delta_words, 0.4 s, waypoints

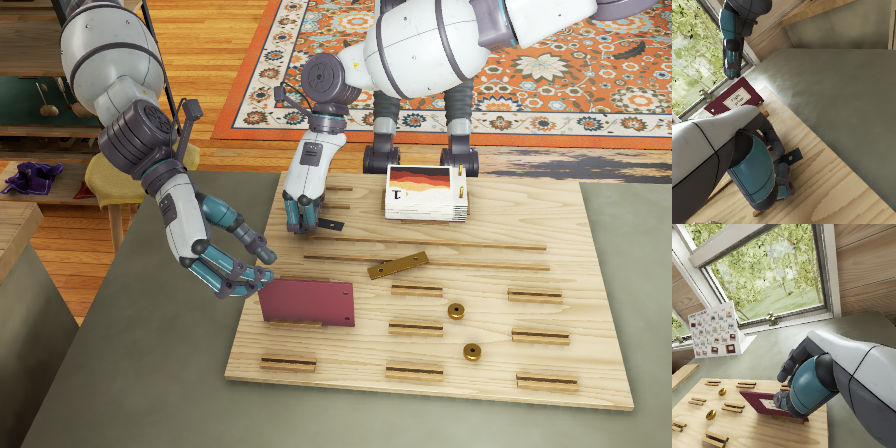R -139 630 568, 76 64 -9, -12 1 -99, 16, tips 22 40 153, 30 77 155, 5 76 154. L -88 760 784, 0 100 0, 29 0 96, 5, tips 24 -39 133, 27 -75 135, 9 -54 85. Base. Camera 772, -4 70 71, 100 5 0

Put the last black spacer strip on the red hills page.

R right 0 open 1t500500500i500500500m500500500 L right 4 up 19 cw 2 close 5t501492496i501508496m500500495 B500500500
